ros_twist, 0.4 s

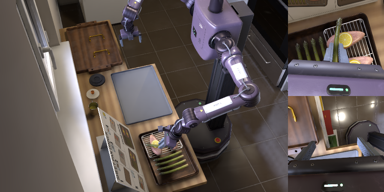R 468 -265 153, -10 -15 -98, -99 5 9, 110. L 493 481 78, 45 -15 -88, -32 -95 0, 12. Base. Camera 803 1324 1592, -16 -61 -78, -96 26 -1

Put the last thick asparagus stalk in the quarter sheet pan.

right_twist: {linear: {x: 0.000, y: 0.000, z: 0.000}, angular: {x: 0.00, y: 0.00, z: 0.00}}
right_gripper: {position: 0.110}
left_twist: {linear: {x: -0.058, y: 0.230, z: -0.002}, angular: {x: 0.01, y: 0.00, z: 0.56}}
left_gripper: {position: 0.008}
cmd_vel: {linear: {x: 0.000, y: 0.000}, angular: {z: 0.000}}
